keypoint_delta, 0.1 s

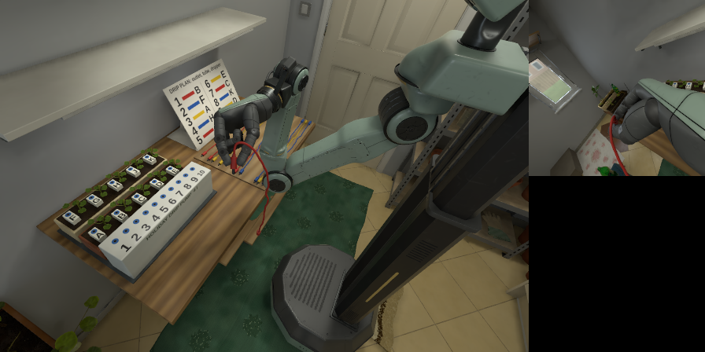R -33 356 391, 1 39 -92, -100 9 2, 1, tips 19 41 149, 22 68 150, 8 54 76, -14 52 67. Base. Camera 1613, 6 72 69, 100 -9 0

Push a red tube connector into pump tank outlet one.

R498533480501502502511502501t502514496i502486495m500500501r500500500 B500500500
